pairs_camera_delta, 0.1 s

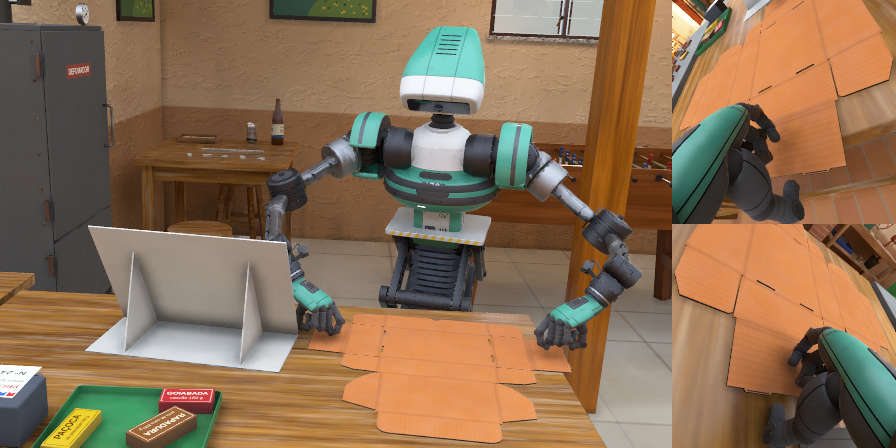R -40 255 1676, 0 97 22, 89 10 -44, 30, tips 16 16 107, 16 78 108, 7 44 74, -10 40 66, -21 39 60. L 493 280 1613, -10 96 25, 97 4 22, 31, tips 16 -15 109, 15 -79 110, 6 -43 74, -10 -40 66, -21 -39 60. Base. Camera 1461, 4 -96 -26

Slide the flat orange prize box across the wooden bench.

R: position x=+0 y=+8 z=+3 rotation rx=+0.3 ry=-0.1 rz=-0.3 grip=+2 thumb thumb_x=-2 thumb_y=-2 thumb_z=+1 index index_x=+0 index_y=+1 index_z=+0 middle middle_x=+0 middle_y=+0 middle_z=+0 ring ring_x=-1 ring_y=+0 ring_z=+0 little little_x=-1 little_y=+0 little_z=+0 | L: position x=-1 y=+15 z=+3 rotation rx=+0.1 ry=+0.0 rz=+0.0 grip=-1 thumb thumb_x=+0 thumb_y=+0 thumb_z=-1 index index_x=+0 index_y=+0 index_z=-2 middle middle_x=+0 middle_y=-1 middle_z=+0 ring ring_x=+0 ring_y=+1 ring_z=+0 little little_x=+0 little_y=-1 little_z=+0
